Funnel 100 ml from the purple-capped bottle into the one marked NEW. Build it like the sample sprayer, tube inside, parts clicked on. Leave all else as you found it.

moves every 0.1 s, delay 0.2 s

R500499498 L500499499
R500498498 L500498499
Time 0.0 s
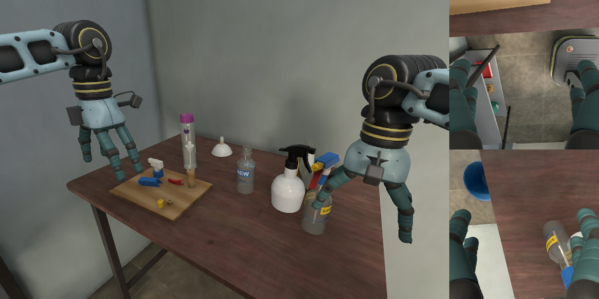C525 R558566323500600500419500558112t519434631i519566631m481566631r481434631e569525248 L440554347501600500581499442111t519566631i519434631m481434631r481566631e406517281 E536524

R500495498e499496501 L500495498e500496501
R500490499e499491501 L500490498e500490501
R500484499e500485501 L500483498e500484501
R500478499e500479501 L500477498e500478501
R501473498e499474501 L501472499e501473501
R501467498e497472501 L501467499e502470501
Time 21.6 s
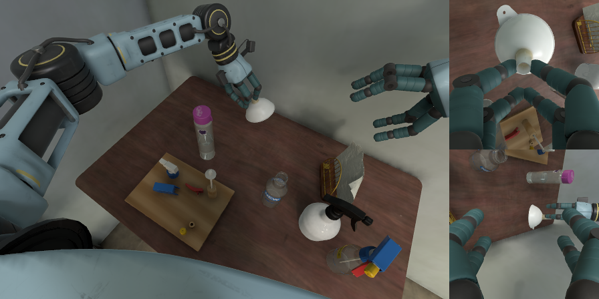C558 R565574316431570521438429533088t519447632i519551632m481551632r481449632e624536230 L516608356548586484562454436009t519512630i519487631m481495630r481506630e433559316 E514558

R480498515510501539500e501523510 L505453463481497457500
R482500515510501539500e499524516 L506451460481498457500
R480501515510501539500e497525523 L507447457481499458500
R475502515508501532500 L507449459483499463500
R469499515505501522500 L507453464486499470500
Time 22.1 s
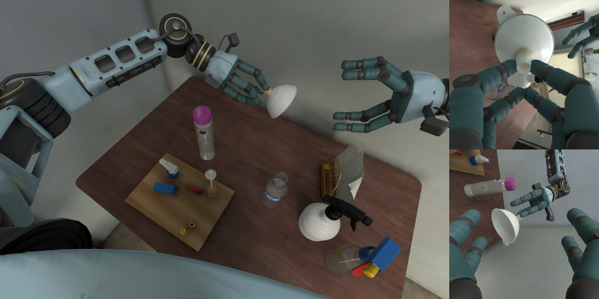C558 R555573322406522527484404523093t519445631i519555631m481555631r481445631e625546233 L519589341586541470525414455009t519512630i519487631m481495630r481506630e415570308 E514558

R472498511503501512500 L505466474490500480500
L502480484
R491499501
hold
hold
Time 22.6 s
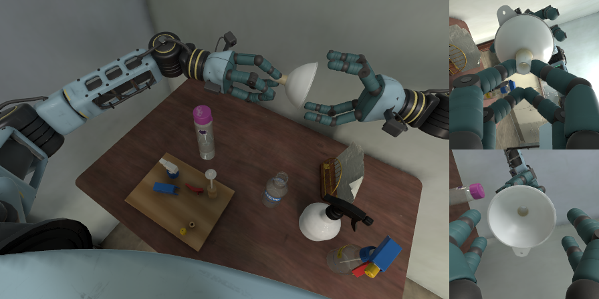C558 R546572327404496528509402517094t519445631i519555631m481555631r481445631e623552242 L522573330594507467496405468009t519512630i519487631m481495630r481506630e409578301 E514558

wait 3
L500500499
R499499499
L501500500
hold
R499500499
R499500499
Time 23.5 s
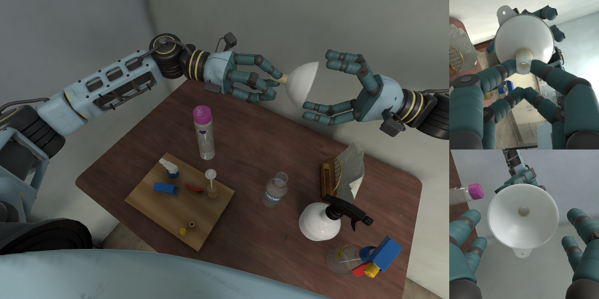C558 R545572327404496528509402517094t519445631i519555631m481555631r481445631e622552242 L522573329594506467495405469009t519512630i519487631m481495630r481506630e409578301 E514558

hold
R498499499500501500500
R494500499500502500500
R490500499499503500500
R487500500
R486499502
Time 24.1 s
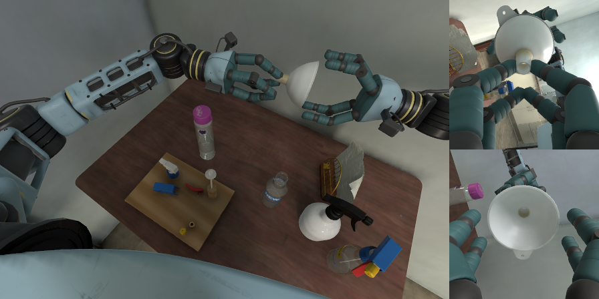C558 R544572327404496529509402517094t519445631i519555631m481555631r481445631e622552242 L522573330594506467495405469009t519512630i519487631m481495630r481506630e410578301 E514558

R487499503
R490499502
hold
L499499498
Le499497501
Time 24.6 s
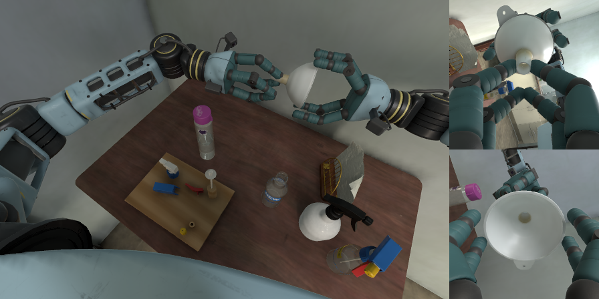C558 R540572328405496531510402518094t519445631i519555631m481555631r481445631e622552244 L522573330594506467495405469009t519512630i519487631m481495630r481506630e410578301 E514558

Rt500506501i500496500m500496500r500504500
hold
Rt500506500i500496500m500496500r500504500
Rt500504500i500496500m500496500r500504500
Rt500504500i500496500m500496500r500504500
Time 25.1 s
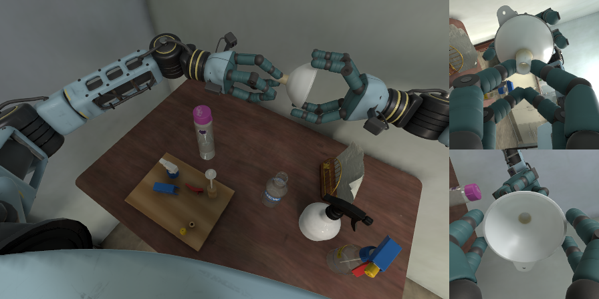C558 R539572329405496531510402518087t519449631i519553631m481553631r481447631e622552244 L522573330594506467495405469009t519512630i519487631m481495630r481506630e409578302 E514558

Rt500499500i500496500m500501500r500504500
Ri500501500m500501500r500504500
Rt500503500i500495500m500495500r500504500
Rt500509500i500488501m500487501r500511501
Rt500513500i500480500m500480500r500518500
Rr500519500 Lt500494498i500511496m500509496r500491496
Ri500483500 Lt500499499i500503499m500502499r500498499
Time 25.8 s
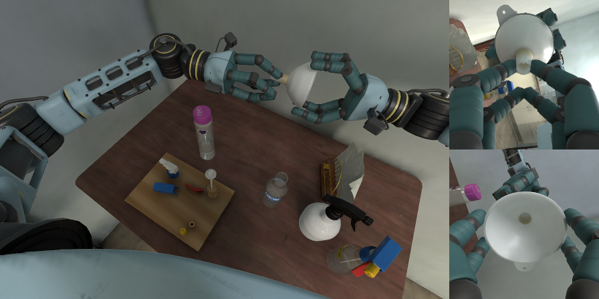C558 R539572329405496531510402518080t519453631i519549631m481550631r481452631e622552244 L522573329594506467495405469009t519512630i519487631m481495630r481506630e409578302 E514558

Rr500517500 Lt500502500i500498500m500498500r500502500
Lt500504500i500496500m500496500r500504500
Lt500506500i500493500m500491500r500509500
Lt500509500i500491500m500487500r500513500
Lt500506501i500495500m500488501
Lr500508501
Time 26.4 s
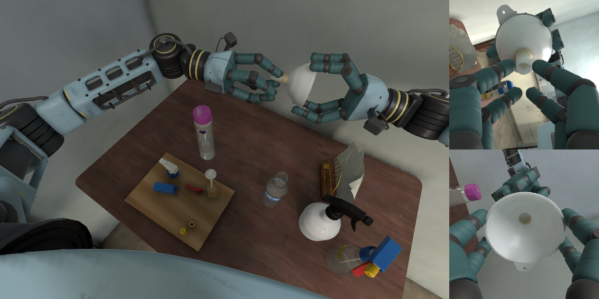C558 R539572329405496531510402518076t519455631i519547631m481547631r481454632e622552244 L522573330594506467495405469020t519517631i519481631m481488631r481512630e409577302 E514558

Lm500496500
hold
Lr500501500
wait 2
R501497495503500495500 L489499503
R500495491507500489500 L478498506501499501500
R494495488512499477500 L462497510504499505500
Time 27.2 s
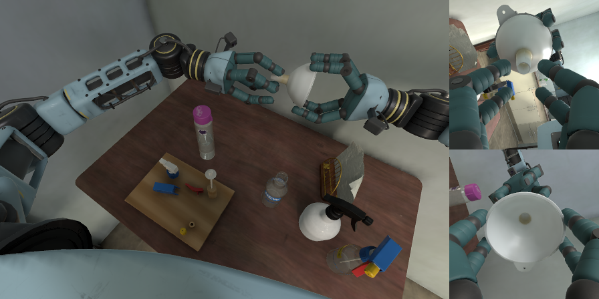C558 R539572329405496531510402518076t519455631i519547631m481547631r481454632e622552244 L522573330594506467495405469028t519522631i519478631m481478631r481522631e409578302 E514558

R486497488516498468500 L451495509509498512500
R483499488519495461500 L446494507513498518500
R484503488521492458500 L447493504517498523500
R487506487520489457500 L452494501518499526500
R491509486519486457500e485450510 L456494499518499527500
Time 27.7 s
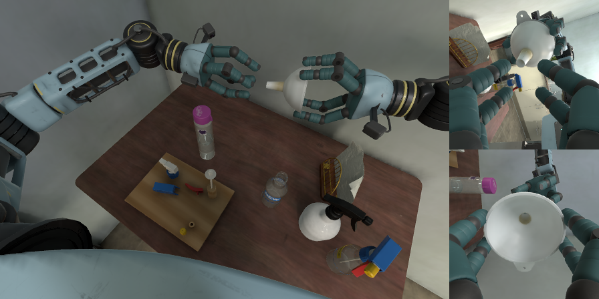C558 R536572325407520530480402502076t519455631i519547631m481547631r481454632e622545242 L508572333594517469504407462028t519522631i519478631m481478631r481522631e400572298 E514558

R494510485517483458500 L460494498518500527500
R496511484516481458500 L461494498518500527500
R498511482514478458500 L463494497518501528500
R499510481512476459500 L463494497517502528500
R500510479509473460500 L464494497517502529500
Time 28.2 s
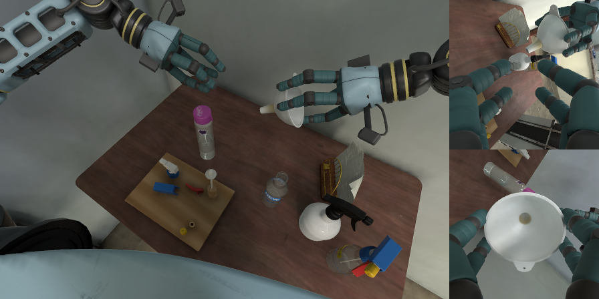C558 R533577319426562525433432470076t519455631i519547631m481547631r481454632e617527245 L491571333581555479535426442028t519522631i519478631m481478631r481522631e392559293 E514558

R500510478506472461500 L464494497516503529500
R499511477503470462500 L463495496516503529500
R498513475501469463500 L461495496515503529500
R497519474498468464500 L458495495514504529500
R496526474495468466500 L456494495513504529500e498488497
